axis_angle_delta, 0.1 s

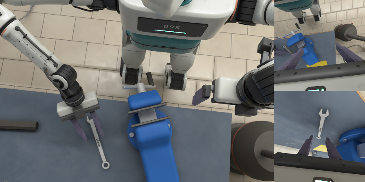R 491 -224 73, 63 31 -71, -44 90 0, 50. L 372 142 355, 0 0 -100, 0 100 0, 128. Camera 487 -72 1000, -19 -1 -98, -11 99 1

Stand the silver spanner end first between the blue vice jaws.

right position: 0.4 0.1 -0.6; rotation: 0.11 -0.99 -0.01 0.5
left position: 0.0 0.1 0.0; rotation: 0.66 0.66 0.36 0.1
